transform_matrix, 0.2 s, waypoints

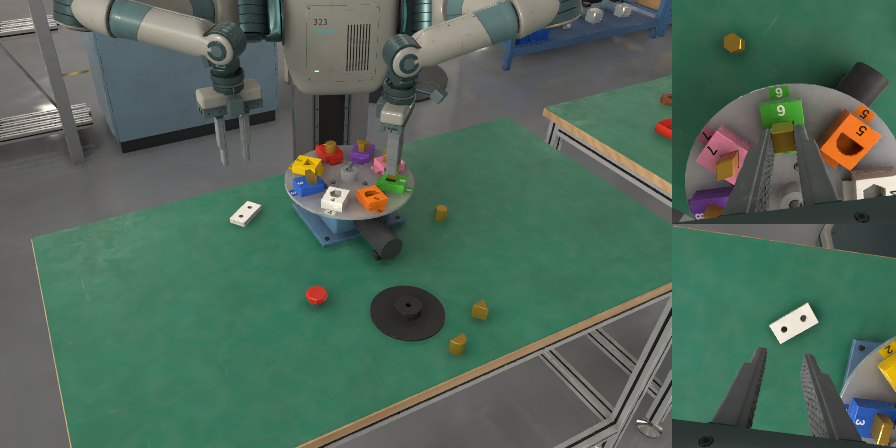R 467 -283 1001, -1 0 -100, -33 94 0, 37. L 512 67 984, -1 0 -100, 90 -43 -1, 21. Base. Camera 1648 -222 1717, -78 11 -61, 13 99 2
right matrix: -0.945 -0.328 -0.005 0.467 -0.328 0.945 0.002 -0.283 0.004 0.003 -1.000 1.001; gripper: 0.037
left matrix: 0.429 0.903 -0.006 0.512 0.903 -0.429 0.004 0.067 0.002 -0.007 -1.000 0.984; gripper: 0.021
base: 0.000 0.000 0.000

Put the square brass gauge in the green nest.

right matrix: -0.945 -0.328 -0.005 0.467 -0.328 0.945 0.001 -0.283 0.004 0.003 -1.000 1.001
left matrix: 0.429 0.903 -0.006 0.511 0.903 -0.429 0.005 0.066 0.002 -0.007 -1.000 0.982; gripper: 0.000
